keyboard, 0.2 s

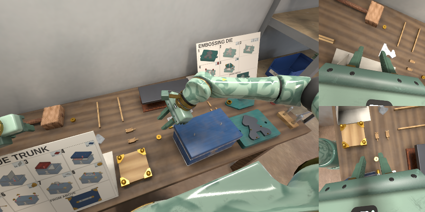R 14 497 315, -55 83 -8, -35 -14 93, 34. L -446 430 236, -21 87 44, 90 0 44, 44. Base. Camera 1502, 0 78 62, 100 0 0

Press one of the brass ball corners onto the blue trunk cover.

R> a51 s25 k2 z3
